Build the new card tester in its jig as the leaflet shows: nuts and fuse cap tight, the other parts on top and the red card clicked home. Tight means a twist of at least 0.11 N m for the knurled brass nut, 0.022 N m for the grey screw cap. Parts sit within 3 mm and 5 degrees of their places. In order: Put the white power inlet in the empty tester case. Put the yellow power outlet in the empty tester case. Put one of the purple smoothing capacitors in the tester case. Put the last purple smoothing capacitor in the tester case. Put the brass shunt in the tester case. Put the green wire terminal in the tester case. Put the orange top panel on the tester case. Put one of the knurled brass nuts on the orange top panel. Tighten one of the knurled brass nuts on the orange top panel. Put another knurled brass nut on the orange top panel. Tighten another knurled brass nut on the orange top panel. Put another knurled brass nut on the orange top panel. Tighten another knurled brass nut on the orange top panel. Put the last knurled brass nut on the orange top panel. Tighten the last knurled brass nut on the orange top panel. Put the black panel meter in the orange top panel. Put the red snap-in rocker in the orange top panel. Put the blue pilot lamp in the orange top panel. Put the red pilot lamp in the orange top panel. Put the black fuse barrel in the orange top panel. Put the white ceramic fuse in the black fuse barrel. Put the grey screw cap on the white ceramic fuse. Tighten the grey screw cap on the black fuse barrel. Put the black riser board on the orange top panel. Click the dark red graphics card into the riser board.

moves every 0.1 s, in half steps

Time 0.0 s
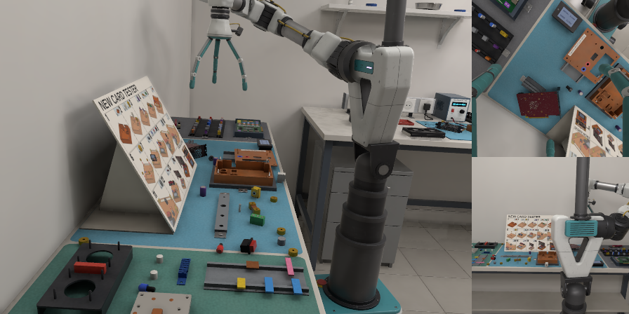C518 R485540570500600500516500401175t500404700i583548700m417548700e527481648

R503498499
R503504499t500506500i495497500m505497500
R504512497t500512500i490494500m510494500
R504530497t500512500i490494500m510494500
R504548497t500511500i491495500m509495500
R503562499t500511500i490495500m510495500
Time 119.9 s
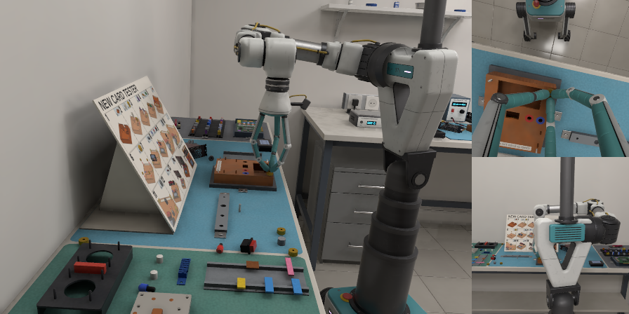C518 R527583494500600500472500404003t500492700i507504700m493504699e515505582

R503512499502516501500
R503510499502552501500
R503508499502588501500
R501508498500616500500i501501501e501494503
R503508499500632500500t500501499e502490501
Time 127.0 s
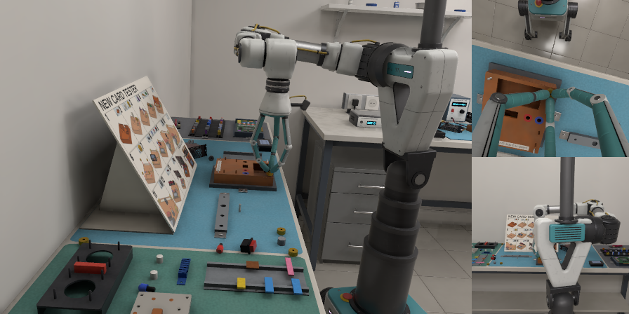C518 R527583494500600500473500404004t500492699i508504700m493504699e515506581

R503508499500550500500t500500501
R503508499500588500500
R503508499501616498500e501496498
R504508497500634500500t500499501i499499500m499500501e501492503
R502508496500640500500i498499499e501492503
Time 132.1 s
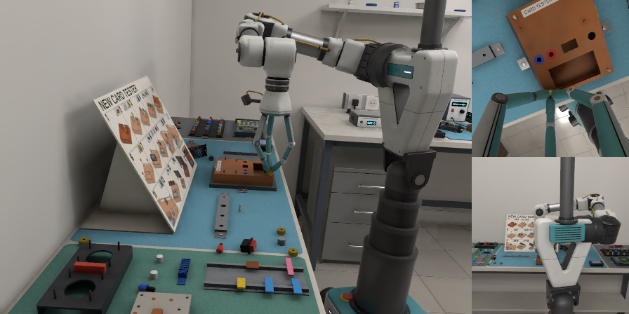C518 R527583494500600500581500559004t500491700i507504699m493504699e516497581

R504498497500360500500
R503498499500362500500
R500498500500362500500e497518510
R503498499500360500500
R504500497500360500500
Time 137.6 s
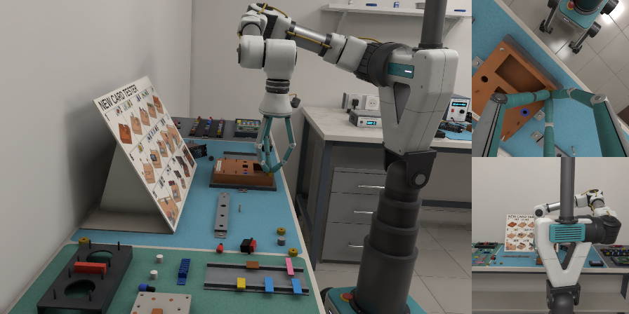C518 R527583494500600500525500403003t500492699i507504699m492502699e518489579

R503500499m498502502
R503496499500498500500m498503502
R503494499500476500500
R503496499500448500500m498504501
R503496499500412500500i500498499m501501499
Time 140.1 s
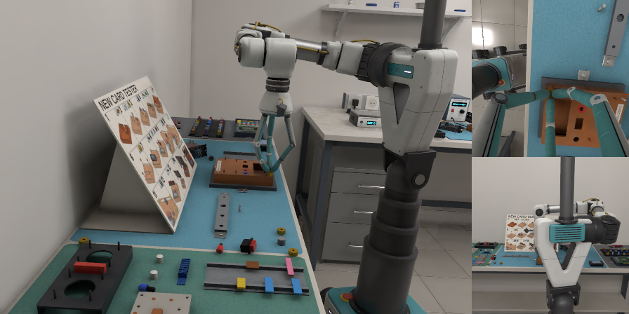C518 R527583494500600500409500543005t500491700i508505700m492504700e515504581

R501500498500360500500e499510506
R501498498500360500500
R501498498500360500500
R503498499500362500500
R503498499500364500500
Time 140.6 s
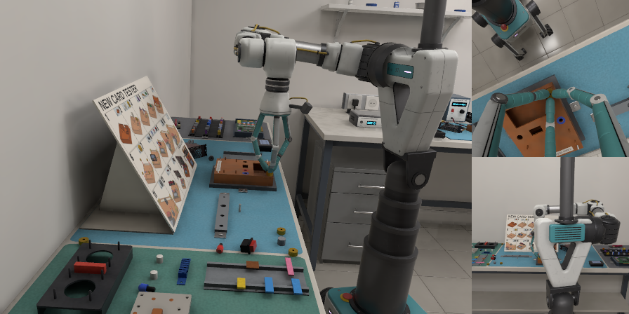C518 R527583494500600500423500436005t500491700i508505700m492504700e515507582

R503498499500382500500
R503500499500406500500
R503506499500442500500e501502503
R503512499500476500500
R503510499502516501500
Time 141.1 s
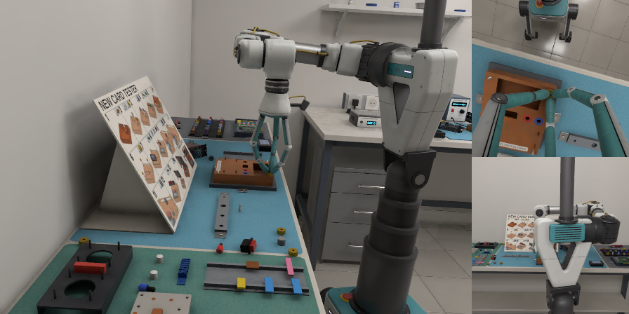C518 R527583494501600500475500403005t500491700i508505700m492504700e515508582

R501508498502550501500i499499500
R501506498502588501500m501500500
R501506498500616500500t500501500i499499500
R503506499500634500500
R503506499500640500500i498499500e501496503
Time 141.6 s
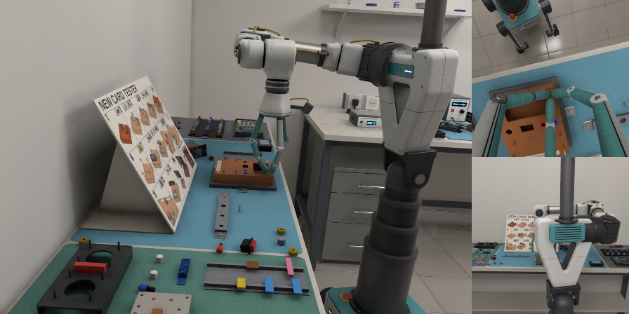C518 R527584494500600500424500435005t500491700i508504700m492504700e515507582

R503506499500642500500
R503506499500642500500m501499500
R503506499500642500500t500501499
R503506499500642500500i497500499e502492501
R504506497502642501500i497500499
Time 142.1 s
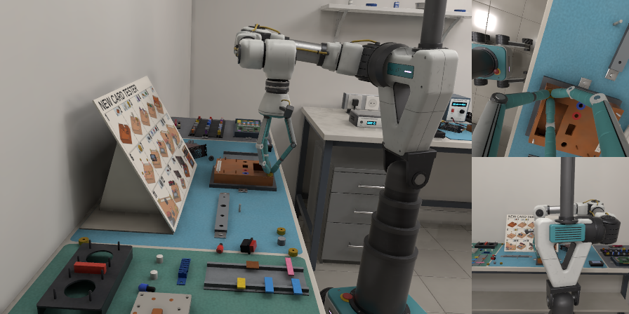C518 R527584494500600499405500531005t500492699i508504700m492505700e515506582

R504506497500642500500
R504506497500642500500m502499500
R503506499500642500500e501494503
R503506499500642500500t500500501
R504506497500642500500m502498500
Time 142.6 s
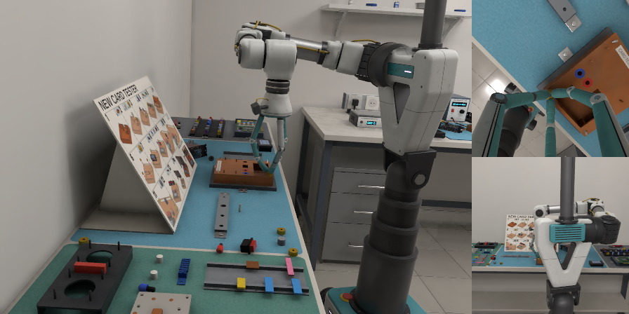C518 R527584494500600500468500595005t500492699i508504699m492505699e515503581

R504506497500642500500i496501500e501494503
R501506498500640500500t500499500m502497499
R501506498500640500500m502496499
R503506499500642500500e503486504
R504506497500642500500m502494499
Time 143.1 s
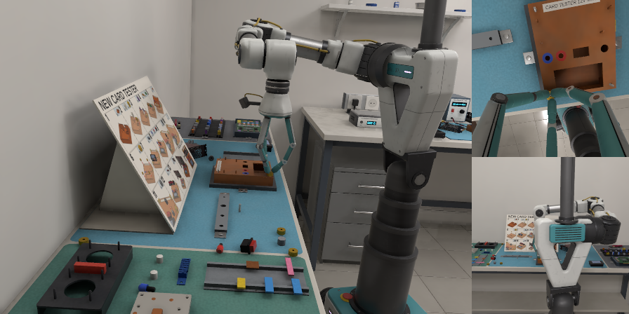C518 R527584494500600500571500570005t500492699i508502699m493508700e516501581

R504506497500642500500i495503499m502493499
R502506496500642500500i495504499m502492499
R502506496500642500500i494505499
R502506496500642500500t500499501m501491500e503486504
R499506497500642500500i494504500
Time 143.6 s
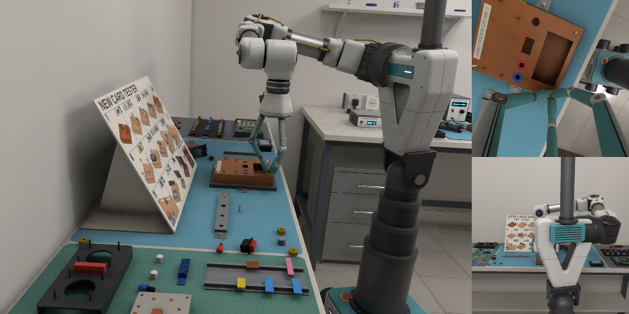C518 R527584494500600500597500475005t500491699i508504699m494507700e516497580

R500506500500642500500m500491499
R499506502500640500500m499492499
R502506501500622500500i494501499
R502506501501598498500i495499499e503488499
R502506501501562498500t500501500
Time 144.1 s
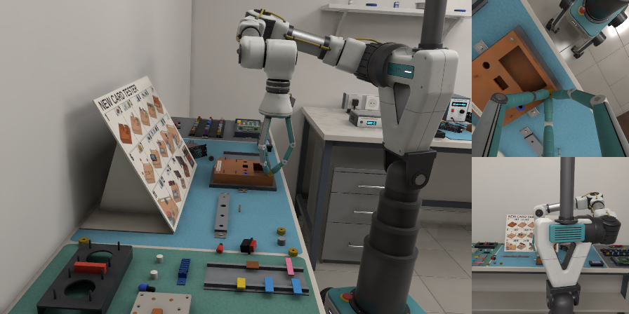C518 R527584494500600499538500408005t500491700i507507700m491500700e517493580

Ri495499499m502498499
Ri495499498m502499498
Ri495498498m502500498
Rt500501499m503501498
Rt500498499i497499498m501503499
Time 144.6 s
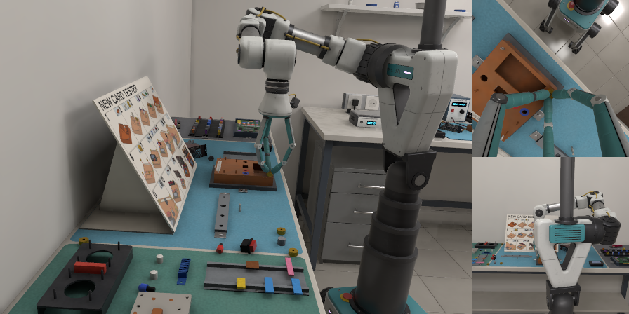C518 R527584494500600500526500403005t500491699i507506700m491501699e517492580

R503500499t500492500i503501499m495506500
R503496499502498501500t500488500i506503499m492508500
R503492499502476501500t500487501i508504500m492506501
R504494500500448500500t500496500i506502501m496503501
R504496500500412500500t500501500
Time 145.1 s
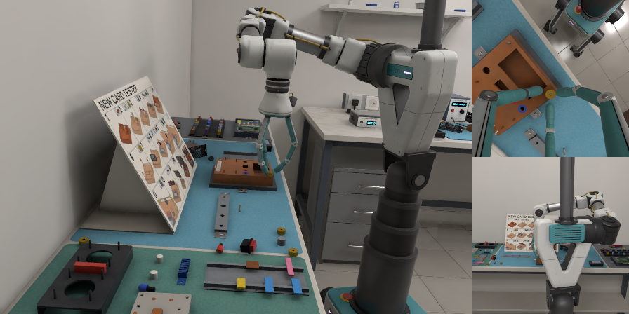C518 R527583494500600500543500410025t500479699i515510699m484509699e517493580

R503498499500386500500t500503500
R501498498500368500500
R501498498500362500500e496520507
R503498499500360500500
R503498499499360502500
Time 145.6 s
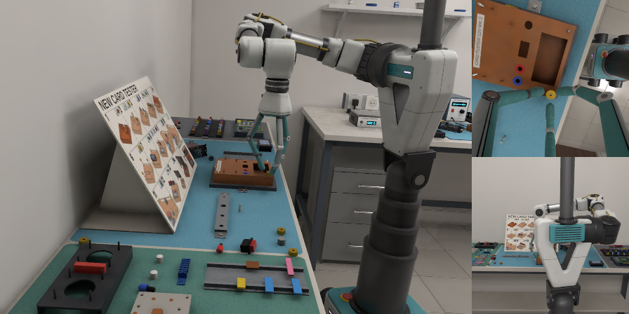C518 R527583494500600500599500484024t500481699i516509699m484509700e516497581

R504500497500360500500
R501500498500360500500e497518505
R502498496500360500500
R504498497500360500500
R503498499500360500500
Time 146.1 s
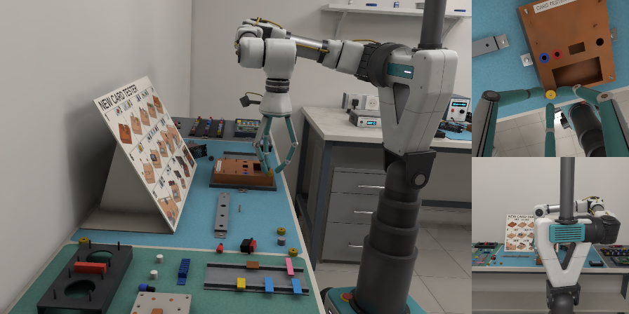C518 R527583494500600500564500577024t500481699i516509699m484509700e516500581

R503498499500362500500e498514508
R501498498499380502500
R503500499499404502500
R503508499500440500500
R503516499
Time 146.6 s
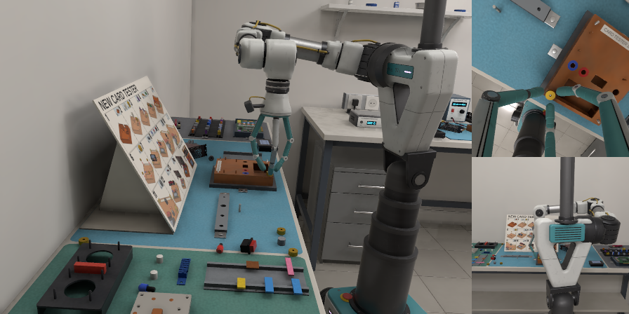C518 R527584494500600500496500600024t500481699i516509699m484509700e515503581

R503516499
R504514497
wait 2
R503502499
hold
Ri501499501
Rt500503500i499499501m503499500
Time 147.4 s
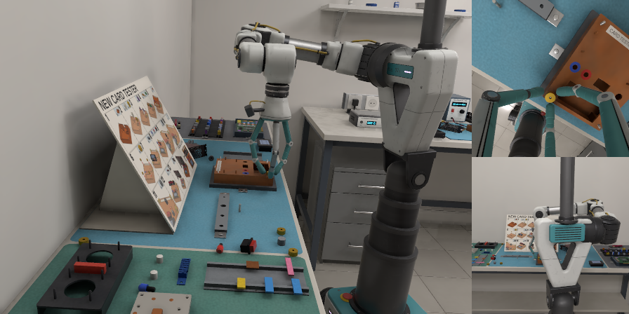C518 R527586494500600500494500600024t500481699i515509699m484509700e515504581

R503498499t500505500i497498500m505498500
R503496499i496498500
Rt500505500i496497500m504497500
Rt500505500i496498500m500500499
Rt500501500i500499500m501499500
R501498498500502500500t500511496i486492494m515492494
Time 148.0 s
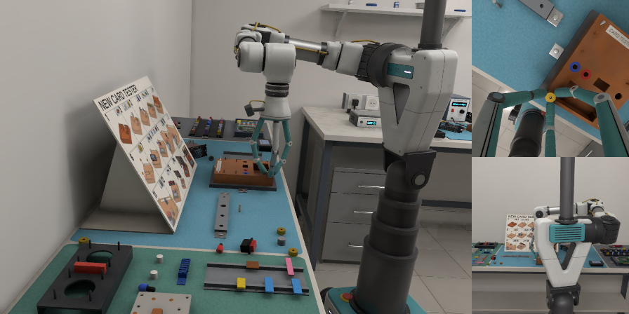C518 R527586494500600500494500600015t500487700i512507700m487507700e515504581

R503498499500510500500t500519491i476485488m526485488
R504498497500520500500t500521491i474485487m527484487
R504498497500526500500t500519492
R504498497500528500500i474488488
R503496499500526500500t500518493i473489488m525482487
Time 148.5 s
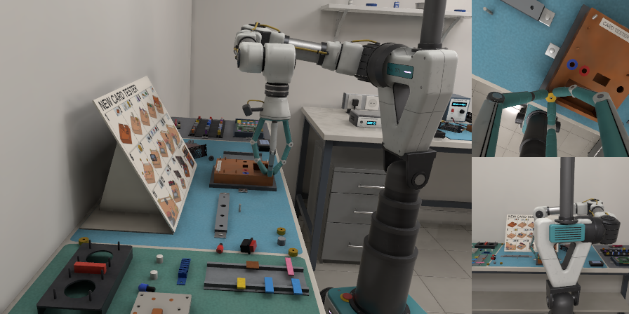C518 R527586494501600500505500600011t500490698i511504699m490508699e515504581

R503496499500526500500m524481488
R503496499499522502500i472491488
R503498499501520503500t500521491i468490485m526478485
R501498498502518501500t500524490i464489483m529475483
R501498498500518500500t500526488i460487480m532473480
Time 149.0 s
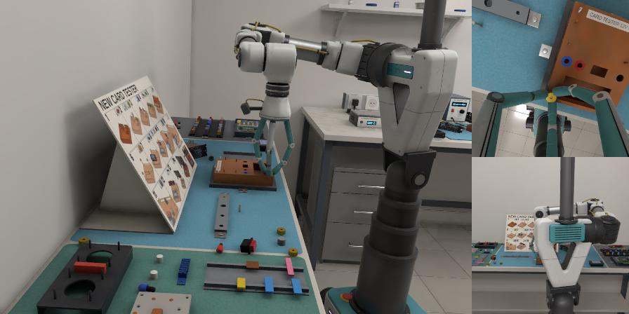C518 R527586494500600500524500597010t500490698i512503698m491509699e515504581

R501498498500518500500i460488480m532472480
R503498499500518500500m531471480e501496507
R503496499500518500500t500525489i460490481
R503496499500518500500
R503496499500516500500i459491480m530469479
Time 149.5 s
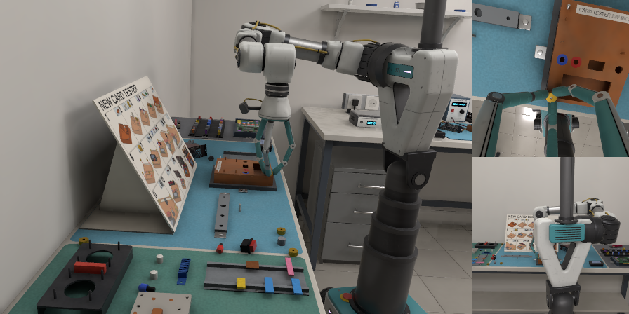C518 R527586494500600500535500594010t500490698i512503698m492509699e515503581

R503498499500514500500
R503498499500514500500i458492480m530468480
R503498499500512500500
Ri457493480m529468480
hold
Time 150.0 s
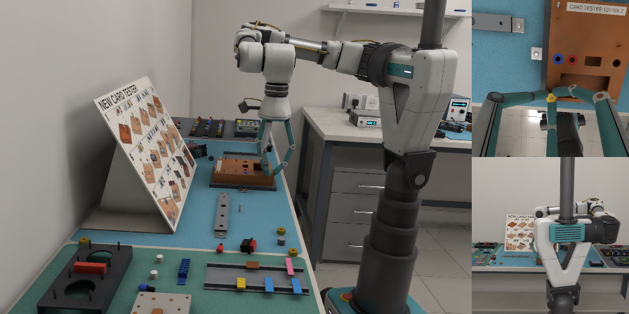C518 R527586494501600500544500590010t500490698i511504698m491509699e515503581

Rt501525489i457494480m529468480
hold
hold
R504496497499508502500
R504496497499514502500
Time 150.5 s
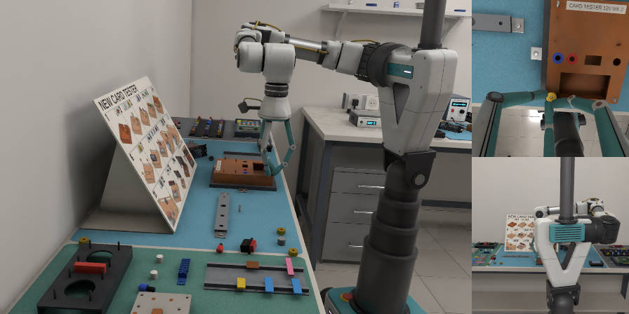C518 R527586493500600499545501589012t500493696i482507688m495490694e515503581

R505500503502520501500t500525490i495480495m531495486
R504500505502520501500i500480497
R505500503503520499500t500492503i530498513m499516506
R504500505501514498500t500502500i514491507m509509501
Rt500493503i523501508m499515505
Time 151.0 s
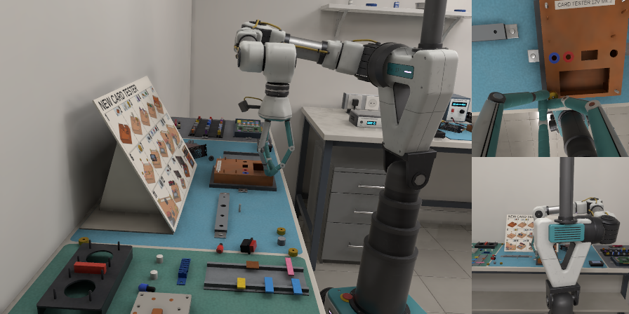C518 R527585493500600500557500582009t500491698i490503693m491490697e515503581

Rt500504499i504494502m510509499
R503498499500500500500t500511496i496489498m519504495
Rt500517493i490486494m525499490
R501500498m524499491
Rt500511496i495489496m519502494
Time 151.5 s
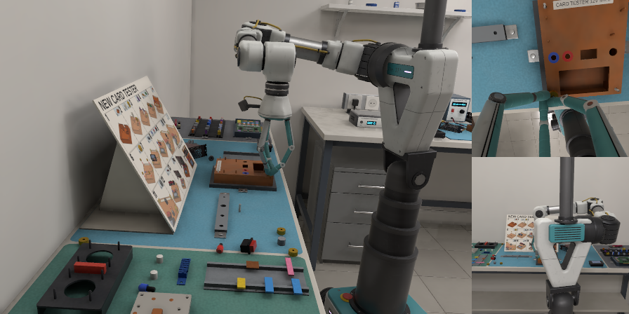C518 R527585493501600499558501582006t500494697i490502695m492491697e515503581

Rt500503500i501493500m512506499
Rt500502500i503494500m510507499
R503502506502502501500m511507499
R504506509504504502500i502494500
R503506511504510502500t500503500i503495501m510507499
R504506509504514500500t500502500i505496502m508509500
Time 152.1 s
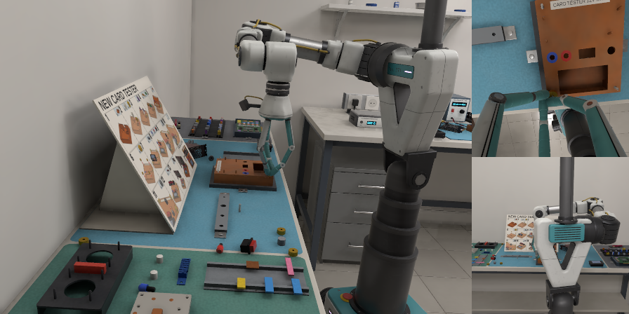C518 R527585493500600499561501580008t500491699i490501695m491491698e515502581

R503506508503514499500t500501500i506497502m507510500
Ri507498503
Rt500501500i508498503m506511501
Rt500501500
Rm505511501
Rt500501500i508499504m502505501
Rt500499500i511500504m500506501
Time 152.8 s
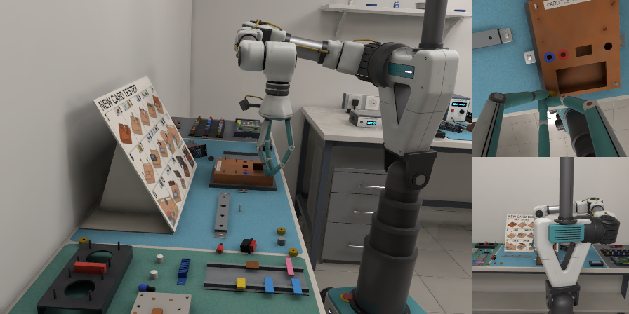C518 R527585493500600500564500576010t500490699i490501696m490490698e515502582

Rt500496500i518504504m496509501
Rt500493500i524508504m492512501
Rt500493500i526509505m492512501
Ri528511506m496508500
Rt500499500i529513508m501508500
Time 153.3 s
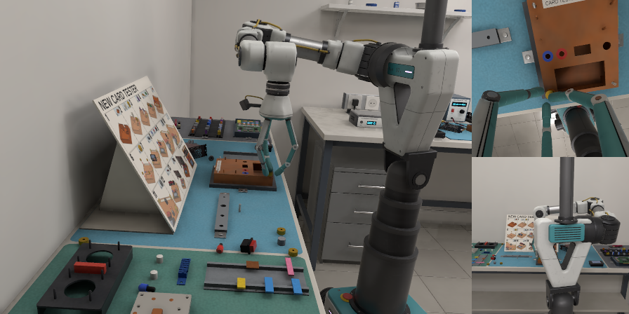C518 R527585494500600500564500577013t500481699i501502694m482503699e515502582

Ri528513508
Ri527513508
Ri526513508
Ri505504502
Ri489495498
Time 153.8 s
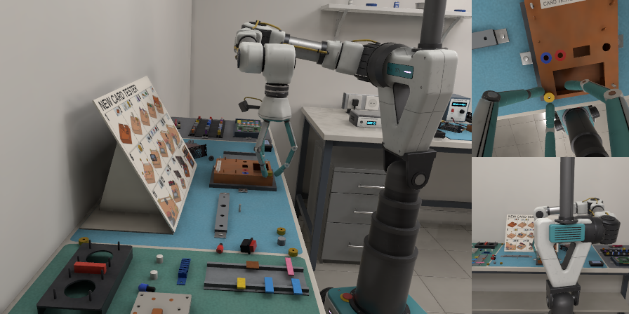C518 R527586495500600500564499576033t500482699i529516702m484509699e515503582

R504494497499498502500i485493497
R504494497500468500500i490495498
R504496497500426500500
R504498497500390500500
R502498496499374502500i499500500
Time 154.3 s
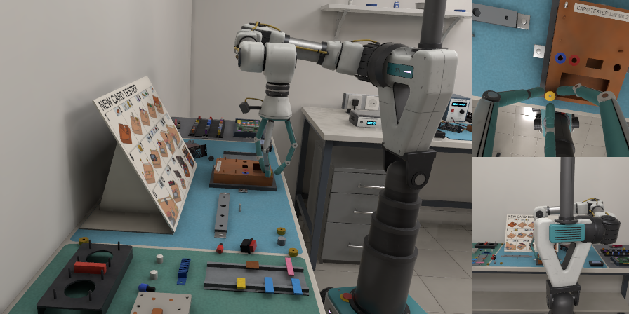C518 R527586494500600500526500596024t500482699i517509699m484509699e515504581

R501498498499400502500e500506504
R503500499502440501500
R503502499
R503506499
R503506499500500500500
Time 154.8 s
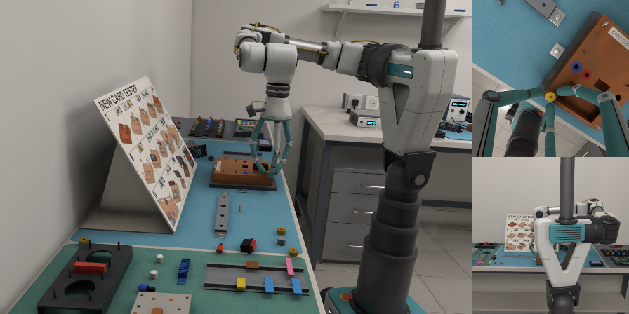C518 R527586494499600501491499600023t500482699i516509699m484509699e515504581

hold
hold
R503500499t500504500i498499501m503499500
Rt500505500i497498501m504498500
R503498499t500505500
Rt500505500i496498500m504498500
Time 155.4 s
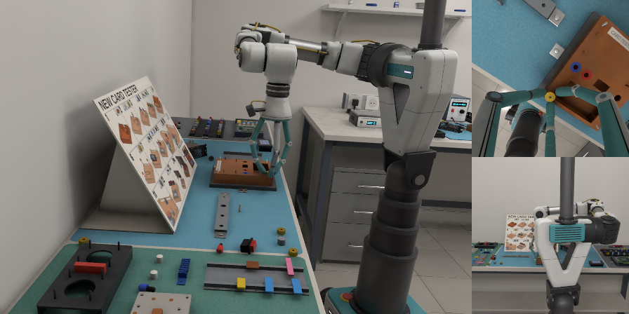C518 R527586494499600500491500600018t500485700i514508699m487507699e515504581

Rt500499500i496497500m504498500
R503500499500502500500t500499500i496497500m504498500
R503500499500510500500i499500500m499500500
R503500499500520500500t500514496i486493495m513492495
R504500497500526500500t500525491i473485487m526485487
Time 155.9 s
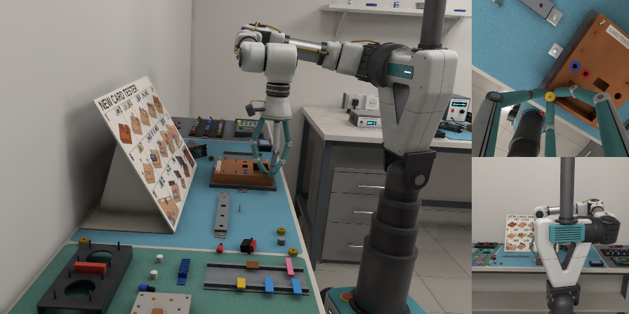C518 R527586494499600500495500600013t500486700i512506700m489506699e515504581

R503500499500528500500t500532486i463479479m537479479
R503500499500528500500m535480480
R502500501500526500500t500529487i462479479
R500500500500524500500i463481480m533480481
R500500500500520500500i462482480
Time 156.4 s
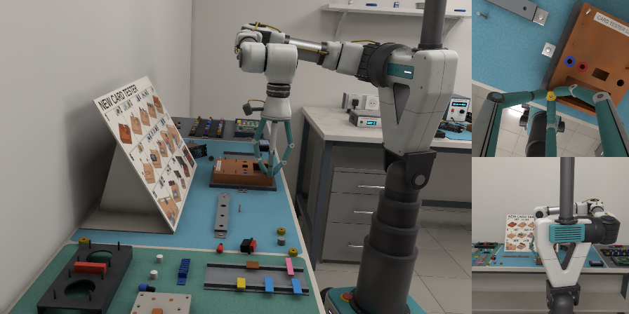C518 R527586494500600500515500599010t500489699i513504699m493506698e515504581

R500500500500520500500
R500500500500518500500
R499500502500518500500i460484480m531478482
R499500502500518500500
R499500502500518500500i459486480m529477482
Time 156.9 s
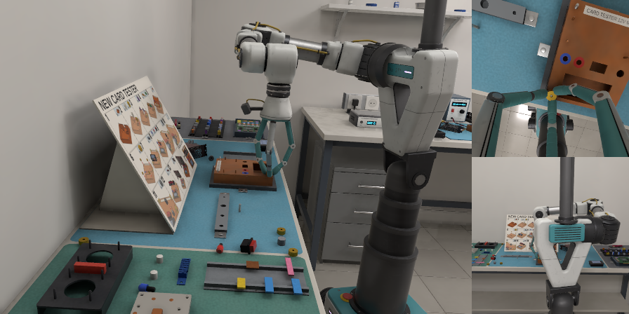C518 R528586494500600500528500596010t500489699i514503699m494507698e515504581

R499500502500518500500
R499500502500518500500i458487479m528476482
R499500502500516500500
R501500503500514500500i458489480m528474482
R502498501500512500500t501528488i458489480m530473481
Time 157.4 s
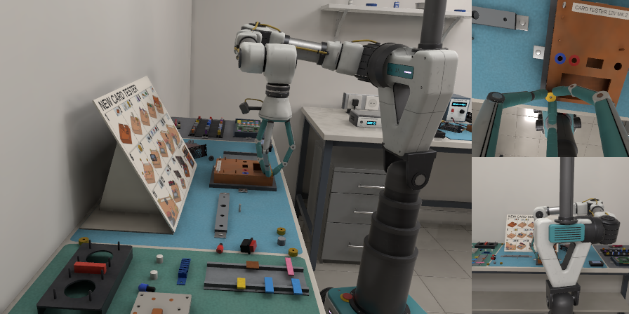C518 R527586494500600500539500592010t500489699i512503698m493508698e515504581

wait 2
Rt501528488i458491480m529472481
hold
Rt501528488i457492480m529471481
hold
R504498502502504501500t501528488i457493480m529470481
R504498500500508500500
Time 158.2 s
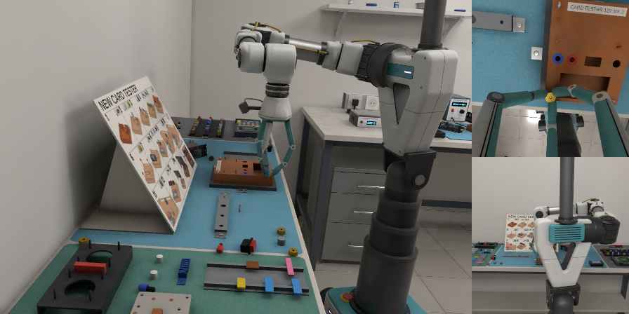C518 R527586494500600500543500590010t500489699i511503698m492508699e515504582

R504498500500512500500t501528487i457494480m528469480
R504498500500514500500
R504498500500514500500t501528488i457495480m528468480
R504498500502514501500
R504498500500512500500t501528488i457496480m528467480
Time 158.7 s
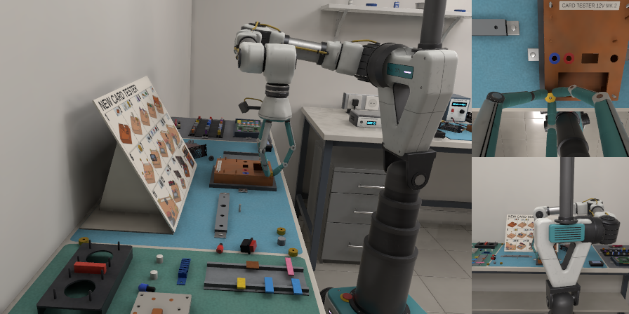C518 R527586494500600500551500586010t500489698i511504698m491508699e515504581

R504498500500512500500
hold
Rt501528488i456497480
Rt501528488m528466479
Rt501528488i456498480
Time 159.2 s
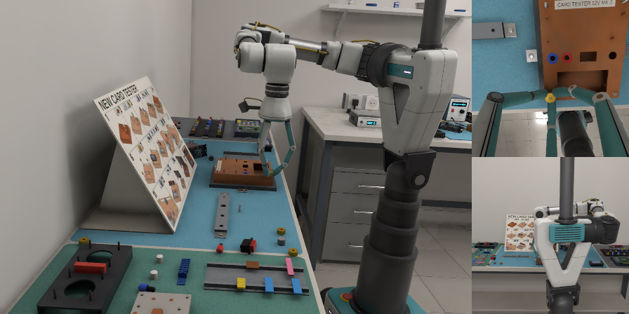C518 R527586494500600500554500584010t500489698i510504698m491508699e515504582

Rt501528488
R504498500500502500500t501528488
R505498498500508500500t501527488e501496503
R505498498500514500500t501527488e501496503
R505498498502518501500t501527488i457498480
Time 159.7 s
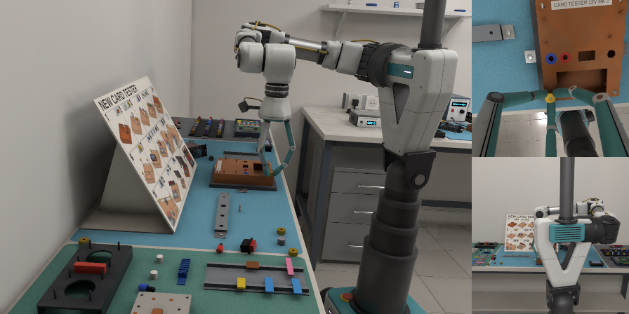C518 R527586494500600500558500581010t500489698i510505698m490507699e515503582

R505498498502518501500t501527488
Rt501527489
Rt501527489m530466479
Rt500527488i498478495m530495486
Rt500527489i506479501m532498487
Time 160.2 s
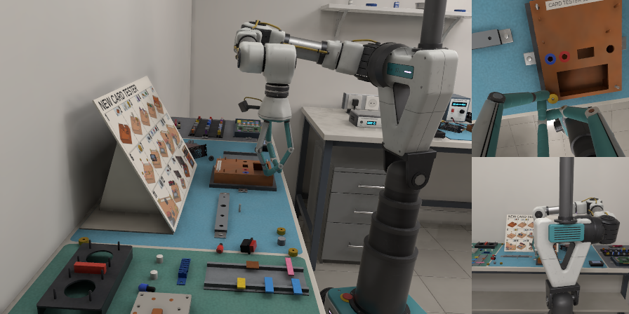C518 R526586493499600500563500577018t500493697i475505685m494487693e515503581

Rt500526490i507481501m530499488
Rt500525490m529500489
Rt500498502i523503510m496514505
R503498499500500500500i525505510m497513505
Rt500499502i522503508
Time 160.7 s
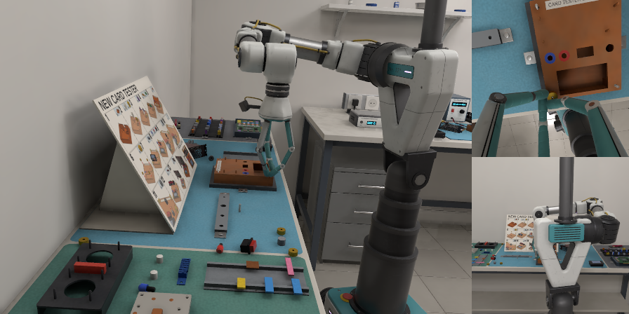C518 R527586493500600500563500577010t500490699i489504693m490493698e515503581

Ri521505508
Ri521504507m502509501
Ri524504508m501505501
Ri526505509m501505501
R497504505t500502499i528505509m502505500
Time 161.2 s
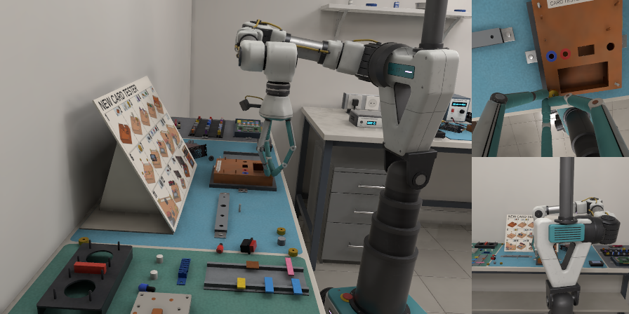C518 R527585493500600500563500577006t500490700i495505694m488499700e515503581

R498506508t500503499i530504509m502504500
R496510512i532504510m503504500
Ri534504510m503504500
R494512511i537504511m504504500
Rt500504499i539505511
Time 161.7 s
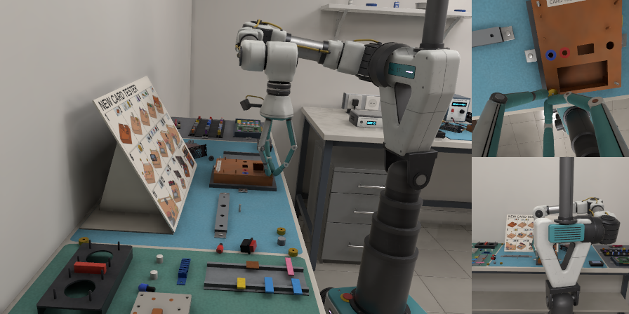C518 R528585493500600499563501577005t500490700i497503695m488503700e515503581

Ri541505511
R493512510t500505499i543506512m504501499
Rt500503499i546507511m503501499
Rt500497499i553510510m498504499
Rt500492498i558513508m495505499
Rt500491498i561515507
